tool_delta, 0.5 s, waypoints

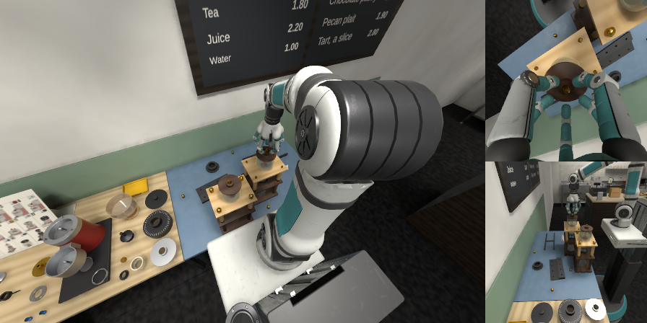R 112 537 502, 0 100 0, -50 0 87, 46, tips 0 -31 146, 29 -10 147, 18 25 146, -18 25 146, -30 -9 146. Base. Head -25 52. Camera 972, 0 79 62, 100 0 0

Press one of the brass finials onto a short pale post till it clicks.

R498504493500500500496t500504500i497501500m498497500r502497500l503501500 B500500500
